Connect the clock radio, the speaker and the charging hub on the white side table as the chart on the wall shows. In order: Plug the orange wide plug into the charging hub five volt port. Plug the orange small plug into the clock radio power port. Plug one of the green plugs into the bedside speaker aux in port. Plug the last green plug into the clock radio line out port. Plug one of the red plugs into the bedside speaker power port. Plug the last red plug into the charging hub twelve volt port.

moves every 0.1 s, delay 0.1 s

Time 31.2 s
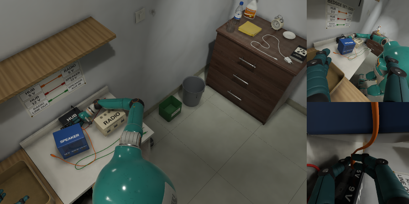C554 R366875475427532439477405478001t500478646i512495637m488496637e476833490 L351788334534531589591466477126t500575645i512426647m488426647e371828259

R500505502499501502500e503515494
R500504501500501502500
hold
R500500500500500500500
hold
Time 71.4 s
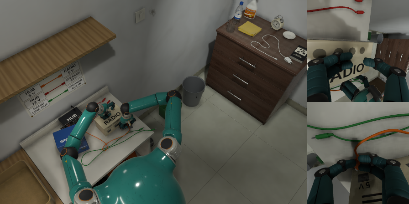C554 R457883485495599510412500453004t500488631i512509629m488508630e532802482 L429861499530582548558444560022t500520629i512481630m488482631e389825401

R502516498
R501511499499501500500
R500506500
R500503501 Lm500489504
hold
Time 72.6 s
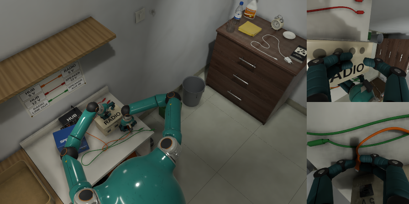C554 R458889484496600508411500455010t500486629i512513630m488513630e531805482 L429861499530582548558444560022t500520629i512481630m488482631e389825401

Rt500498499m500503500
Rt500500499
R500501500i500499500m500499500
R500502500
R500504501
R499505501e497499500
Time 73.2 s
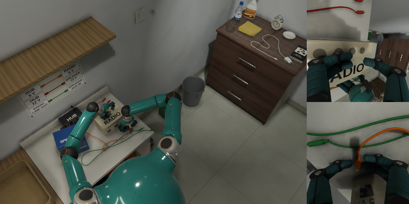C554 R458889483496600508411500455022t500480629i512519631m488519630e531806482 L429861499530582548558444560022t500520629i512481630m488482631e389825401

R499504501
Ri500501501
R501503501
Ri500502502
Rt500500501
Ri500503502
hold
Rt500500501
Ri500503503
R500503501500497499500t500502499i500500501m500498499
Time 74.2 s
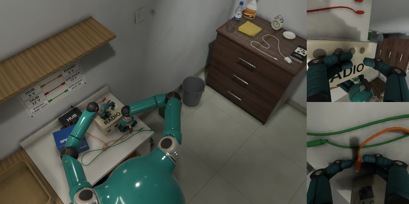C554 R458890484496600508411500455020t500481629i512518630m488518631e531805482 L429861499530582548558444560022t500520629i512481630m488482631e389825401

R500502501500492499500t500507497i500495499m500494498
R500501501500487500500t500512494i500491497m500490496
R500501501500484500500t500511494i500490496m500490496
R500500501500483500500t500507497i500493497
R499501502500482500500t500503499i500497499m500496499
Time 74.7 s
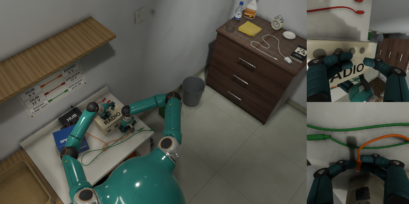C554 R458890483495600507420500440008t500488626i512513628m488512628e531805482 L429861499530583548558444560022t500520629i512481630m488482631e389825401

R499502502500485500500t500500501i500500501m500499501
R499503501500490500500t500498502i500502502m500501502
R500504501500495500500
R500504501
hold
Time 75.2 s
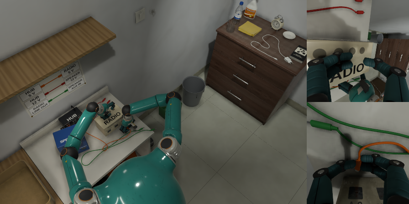C554 R458890484493600506436500424009t500487628i512513629m488513630e532805482 L429861499530582548558444560022t500520629i512481630m488482631e389825401

hold
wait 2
R500503501499500500500t500499501m500501501
R500503501498501502500t500497501i500502502m500502501
R500502501495502505500t500496501i500504502m500504501
R499501501492503507500t500495501m500504500
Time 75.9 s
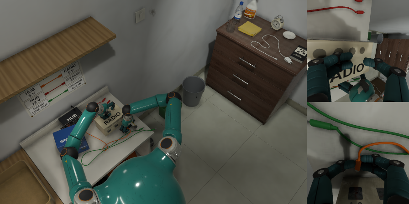C554 R458890484492600504436498424010t500486629i512513629m488513631e532805482 L429861499530582548558444560022t500520629i512481630m488482631e389825401

R500501501490504508500i500504501
R499501501490504509500t500496502
R500502501492503507500t500496502
R499503501494502505500
Rt500496502
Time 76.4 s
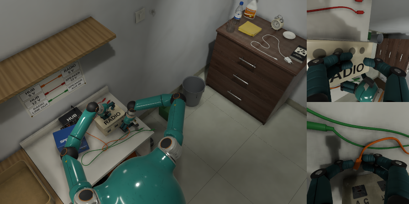C554 R457890483479597491433479428017t500483628i512518631m488517631e539806481 L429861499530582548558444560022t500520629i512481630m488482631e389825401

hold
hold
Rt500496503
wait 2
Rt500505501i500495500m500495500
R501505501
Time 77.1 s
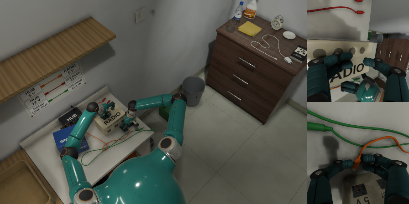C554 R457889483477597489433476430019t500481629i512518631m488517631e540807481 L429861499530582548558444560022t500520629i512481630m488482631e389825401

Rt500505500i500495500m500495500
Rt500504500i500495500m500495500
R498504499498500501500i500495500m500495500
Rt500499500i500500499m500495500
R499504499t500499500i500499499m500499500
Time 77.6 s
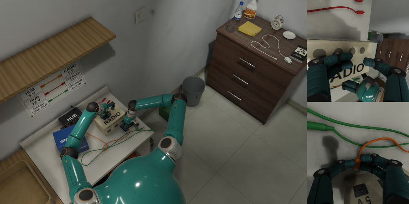C554 R457889484476596489433475430008t500486630i512512631m488510631e540807481 L429861499530582548558444560022t500520629i512481630m488482631e389825401

Rt500505497i500495497m500496497
R500504500t500511494i500490495m500492494
Rt500515491i500488493m500489492
Ri500489494
Rt500515491m500487492 Lm500490504
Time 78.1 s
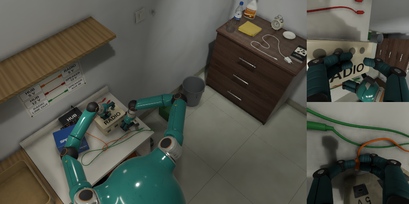C554 R457889484476596488433475430006t500487628i512509630m488510631e540807481 L429861499530582548558444560022t500520629i512481630m488482631e389825401

Rt500514492m500486492
hold
R500500500
R499495499500500500500e499494501
R499490500502500498500t500513493i500490495m500487492
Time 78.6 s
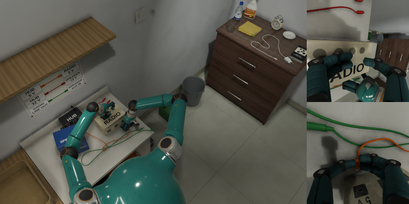C554 R457889483476596488433475430006t500487629i512510630m488511631e541807480 L429861499530582548558444560022t500520629i512481630m488482631e389825401

R499487500505501496500t500510494i500493496m500489493
R499488500508501493500
R499491499510501492500
R499493499511501492500
R499494500510501493500
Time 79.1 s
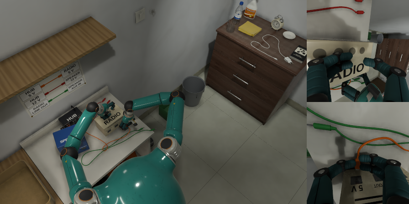C554 R457883483486599501431491428006t500487629i512510630m488511631e537802481 L429861499530582548558444560022t500520629i512481630m488482631e389825402

R499497501506500495500
hold
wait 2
R500501500
hold
hold
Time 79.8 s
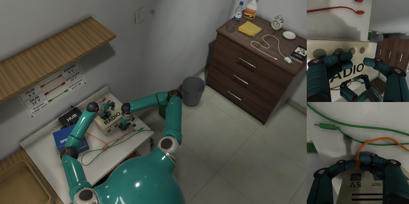C554 R457882483491599509430500428006t500487629i512510630m488511631e533801482 L429861499530582548558444560022t500520629i512481630m488482631e389825402

hold
R499500503500500499500
R499500504501499497500
R497499506502497495500
R496498507502496494500
R497498507502497495500
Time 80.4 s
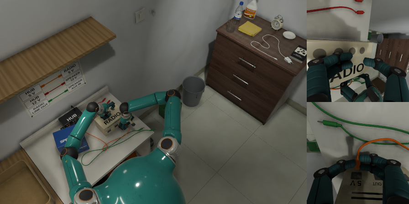C554 R456881485496599511432505426006t500487629i512510630m488511631e531800482 L429861499530582548558444560022t500520629i512481630m488482631e389825402

R498499505501498496500
hold
hold
Lm500490503
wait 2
R498501502
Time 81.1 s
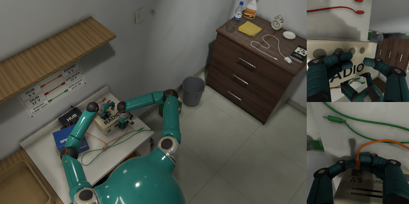C554 R455880487501599512435509425006t500487629i512510630m488511631e527800482 L429861499530582548558444560022t500520629i512481630m488482631e389825402

R497501503501499500500
R497501504t500509494i500493496m500488492
R497501504
hold
hold
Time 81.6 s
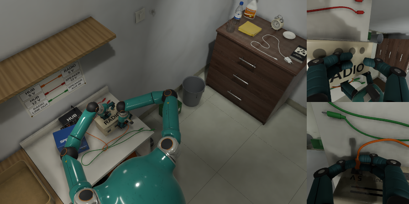C554 R454881488500599513435510425006t500487629i512510630m488511631e526800482 L429861499530582548558444560022t500520629i512481630m488482631e389825402

R500501501
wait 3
R500501502
hold
R498501503
R496501505
R495500507t500510494
R493500509t500512493i500491495m500486491
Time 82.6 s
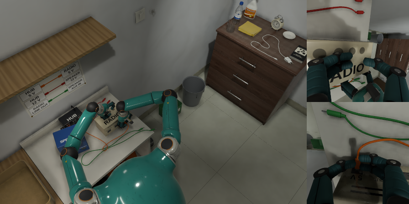C554 R454881488501599513435510425006t500487629i512509630m488511631e525801482 L429861499530582548558444560022t500520629i512481630m488482631e389825402

R491500510t500513492i500490494m500485490
R491500510
R493500509t500514491i500489493m500486493
R493500508
Lm500489504
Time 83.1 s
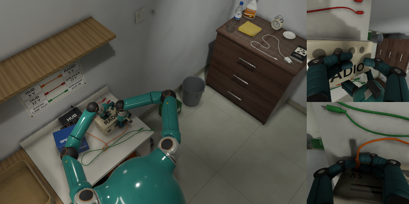C554 R453881490501599512435510425006t500487629i512509631m488511631e524801482 L429861499529582548558444559022t500520629i512481630m488482631e389825402

hold
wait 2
R495500504e498497500
R497500502e499496500
R499500500
R500501499
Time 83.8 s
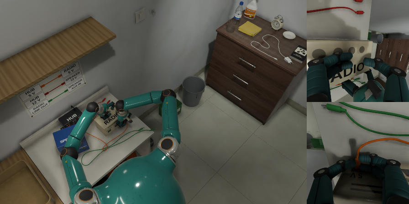C554 R453881490500599513435510425006t500487629i512509631m488511631e524800482 L429861499530582548558444559022t500520629i512481630m488482631e389825402

R500501498
Rt500513491i500490494m500488492
Rt500514490i500489493m500487491
hold
Rt500511493i500492495m500490494
Rt500504498i500497499m500496498 L500509500
Rt500499500i500501500m500501500 L500507500m500490503
Rt500498500i500502500m500502500 L500502499
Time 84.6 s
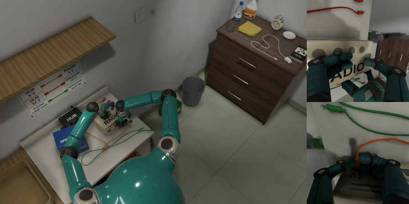C554 R453881490500599513435510425006t500487630i512509631m488510632e524800482 L429861499530583548558444560022t500520629i512481630m488481631e389825402

Rt500496500i500504500m500504500 L500497499
R501499499t500495500i500505500m500505500 L499489498m500491503
R501497499t500493500i500508500m500508500 L497482497m500495502
R501493499t500496500m500506499 L497477496m500504498
R501488498 L498477495m500508497
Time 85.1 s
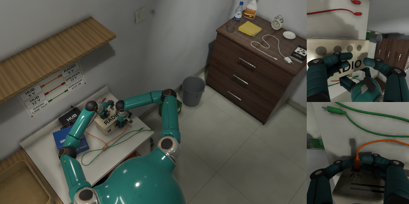C554 R453880489500599513435510424019t500480630i512515630m488517632e525800482 L428855498530582549557444560027t500520629i512481630m488472634e387824401

R502483496m500501499 L498483496m500508497
R503480494t500501500 L498489498
R503483493 L499495499
R503487495
R502494498
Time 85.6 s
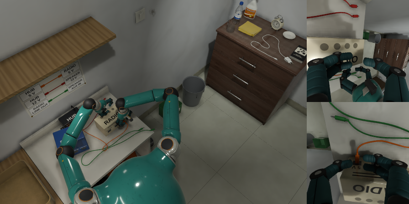C554 R454871487500599513435510425021t500480630i512518631m488519630e527796482 L428848497530582549557443559022t500520629i512481630m488480631e385820401

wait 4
R500500499
hold
hold
hold
R503501499500503502500
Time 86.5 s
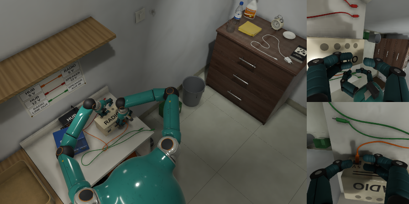C554 R455870486500599513435510425021t500480630i512518631m488519630e528795482 L428849497530582549557443559022t500520629i512481630m488481631e385820401

R507502498501508503500
R514504498502514505500
R519506498503519507500
R524507496502526509500e529497494
R527508495501531509500
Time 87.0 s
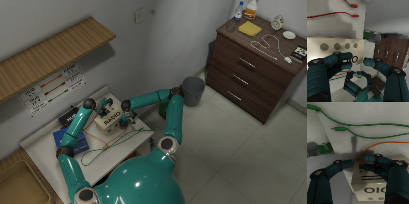C554 R460871486496599516421507439021t500480630i512518631m488519630e535795481 L428849497530582549557443559022t500520629i512481630m488481631e385820401

R528508496500535509500
R528511496497536507500
R525507497496537506500 L500499500
R523507496495537504500
R523507497494537503500
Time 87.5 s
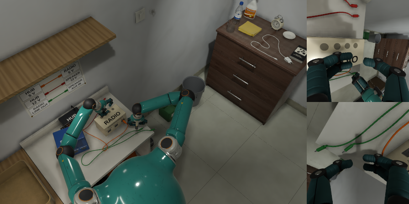C554 R476876483493598518400492505021t500480630i512518631m488519630e550795477 L428849497530582549557443559022t500520629i512481630m488481631e386819400

R523507497494537502500
R524507497495537500500e513498495
R526508497495537499500e511496495
R527508497496536498500
R526507496497534497500
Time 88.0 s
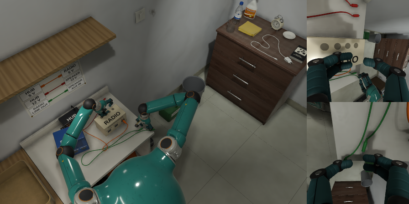C554 R489880482501599510427494568021t500480630i512518631m488519630e558794474 L428849497530582549557443559022t500520629i512481630m488481631e385820401

R524507496498530496500
R521507497499524496500
R515505498499517497500
R509503499499511498500
R504501500
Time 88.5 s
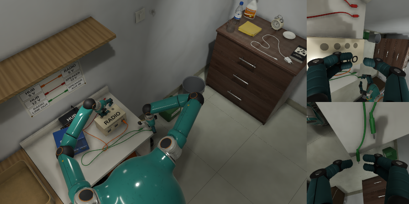C554 R500883480511599504464500593021t500480630i512518631m488519630e562794472 L428849497530582549557443559022t500520629i512481630m488481631e385820401

R501500500500501499500
hold
R500500500
hold
hold
R498504499499498504500
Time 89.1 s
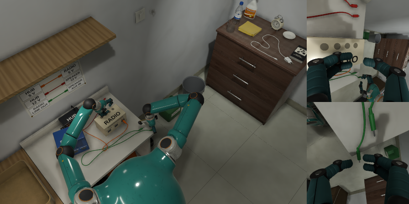C554 R501883480512599504467500594021t500480630i512518631m488519630e562794472 L428849497530582549557443559022t500520629i512481630m488481631e385820401

R495508499497496507500
R495512499497495507500
R496513500498496506500
R498511500499497504500
R499507500
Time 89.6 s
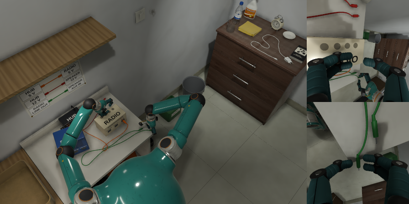C554 R499888480501600501461500592021t500480630i512518631m488519630e564795471 L428849497530582549557443559022t500520629i512481630m488481631e385820401

R500504500
hold
R500500500
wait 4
R500499500
hold
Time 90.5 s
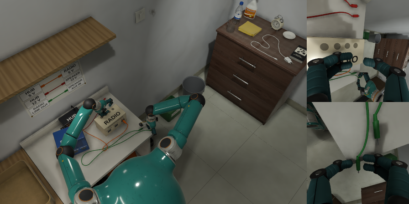C554 R499890480501600500460500592021t500480630i512518631m488519630e564796471 L428849497530582549557443559022t500520629i512481630m488481631e385820401

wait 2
Rt500505500i500495500m500495500
hold
Ri500495500m500495500
Rt500503500i500495500m500495500
Rt500503500i500495500m500495500
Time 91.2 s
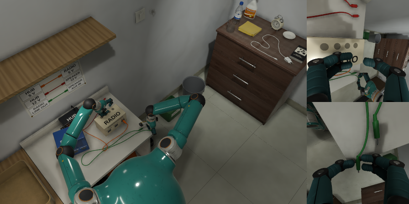C554 R499890480501600500460500592013t500485630i512514631m488514630e564796471 L428849497530582549557443559022t500520629i512481630m488481631e385820401

Rt500503500i500495500m500495500
Rt500504500i500495500m500495500
Rt500504500i500495500m500495500
Rt500499500i500495500m500501500
Rt500501499i500499499m500499499
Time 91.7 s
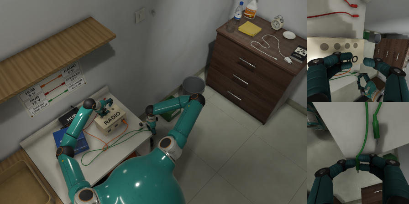C554 R499889480501600501460500592004t500488630i512508631m488509631e564796471 L428849497530582549557443559022t500520629i512481630m488481631e385820401

Rt500504497i500496497m500496498
hold
R500498500
R500495500
R500490500t500505498m500495498
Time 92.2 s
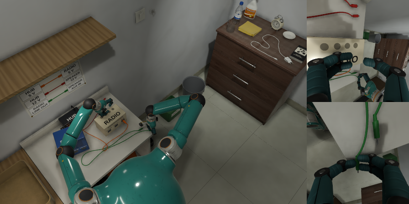C554 R499889480501600500460500592003t500488630i512507631m488509631e564796471 L428849497530582549557443559022t500520629i512481630m488481631e385820401

R500485500t500506497i500496498m500495497
R500482500
R500481500
R500486500t500507496i500495497m500494496
R500493500
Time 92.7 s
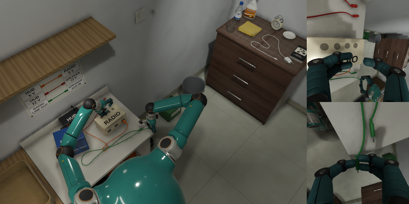C554 R499881480501600501460500592003t500488630i512507631m488509631e566793469 L428849497530582549557443559022t500520629i512481630m488481631e385820401

Rt500508495i500494497m500493496
hold
Rt500509494i500493496m500492495
R498499499 L497499499
R496497498500498500500 L492496496499500500500
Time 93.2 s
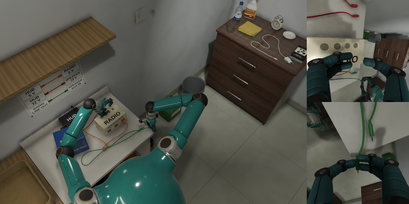C554 R499879480501600500460500592003t500488630i512507631m488509631e567792469 L428849497530582549557443559022t500520629i512481630m488481631e385820401

R491494495500495500500t500511493i500492495m500491494 L484493492498499501500
R486491492500493501500 L475489487498498501500
R480488489500491501500e486497507 L464488482498498501500
R475484486500488500500t500512492i500491494m500489494 L454488477497497502500
R471482484501486500500 L448490473495496502500
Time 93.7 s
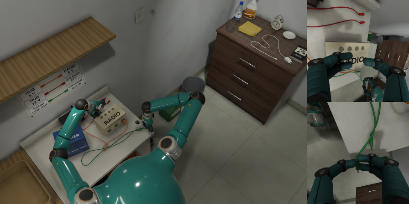C554 R491875475500600501449499586003t500488630i512507631m488509631e563792471 L414844490527584547556446563022t500520629i512481630m488481631e378818396

R470481483501485500500 L445494471494496502500
R469480482500484501500t500513491i500489494m500488493 L444495471495496503500
R468482481500484501500 L445498472495496503500
R468485481501485502500t500514490i500489493 L450500475495497502500
R467488481502485503500t500515489i500488492m500487492 L458500479496497502500e486500481
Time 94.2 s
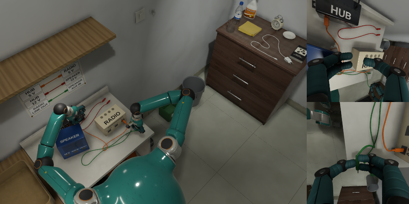C554 R474865466498600502427498568002t500488630i512507631m488509631e550792477 L385841474520589541553455572022t500520629i512481630m488481631e363814382

R467492479503484504500e468498508 L469500484
R467494478503484505500 L479500489499499501500
R466495478503485506500 L487499494499499501500
R467498478504485506500
R466498478505485506500
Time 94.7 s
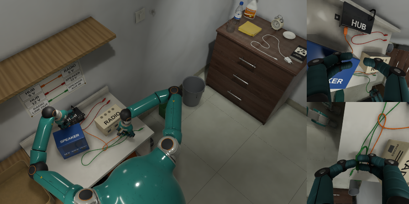C554 R456861454489599506411488544002t500488630i512507631m488509631e532792481 L372841467517591539552458574022t500520629i512481630m488481631e358813375

R466498477505484506500
R466498477505484506500
R466499478504485505500e465501498
R466501478504485505500 L500500500
R465503479503485504500
